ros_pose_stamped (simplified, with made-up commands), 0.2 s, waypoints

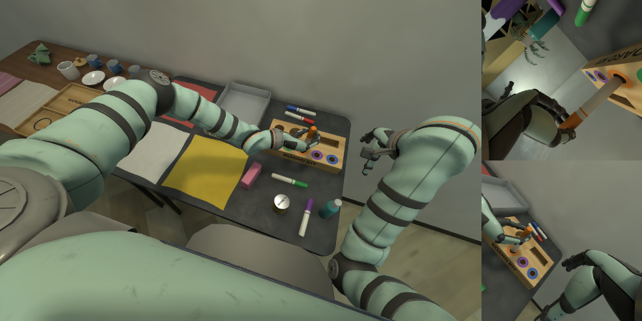R 422 -200 232, 0 0 -100, 100 0 0, 81, tips 13 -10 103, 18 89 104, 3 90 105. L 517 -73 159, 87 -48 -10, 49 87 3, 13, tips 12 -26 105, 18 -51 106, 4 -51 106. Base. Head 17 57. Camera 79 21 655, 48 16 -86, 30 -96 -1
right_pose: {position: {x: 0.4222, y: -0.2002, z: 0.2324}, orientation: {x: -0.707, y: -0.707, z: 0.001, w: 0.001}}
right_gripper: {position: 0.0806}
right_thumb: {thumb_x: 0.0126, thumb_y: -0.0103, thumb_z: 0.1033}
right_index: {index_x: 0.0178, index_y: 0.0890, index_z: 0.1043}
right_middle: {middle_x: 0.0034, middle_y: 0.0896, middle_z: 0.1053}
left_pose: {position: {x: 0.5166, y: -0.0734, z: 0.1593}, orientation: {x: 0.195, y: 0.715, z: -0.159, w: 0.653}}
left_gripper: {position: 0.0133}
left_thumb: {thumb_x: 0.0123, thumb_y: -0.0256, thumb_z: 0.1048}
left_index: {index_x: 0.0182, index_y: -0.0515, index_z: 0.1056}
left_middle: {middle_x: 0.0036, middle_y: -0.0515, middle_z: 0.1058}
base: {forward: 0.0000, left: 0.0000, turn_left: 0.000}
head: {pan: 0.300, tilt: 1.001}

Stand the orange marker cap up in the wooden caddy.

right_pose: {position: {x: 0.4218, y: -0.2006, z: 0.2325}, orientation: {x: -0.707, y: -0.707, z: 0.001, w: 0.000}}
left_pose: {position: {x: 0.5168, y: -0.0736, z: 0.1378}, orientation: {x: 0.193, y: 0.717, z: -0.160, w: 0.650}}
left_gripper: {position: 0.0007}
left_thumb: {thumb_x: 0.0135, thumb_y: -0.0406, thumb_z: 0.1003}
left_index: {index_x: 0.0176, index_y: -0.0424, index_z: 0.1017}
left_middle: {middle_x: 0.0040, middle_y: -0.0453, middle_z: 0.1037}
base: {forward: 0.0000, left: 0.0009, turn_left: 0.000}
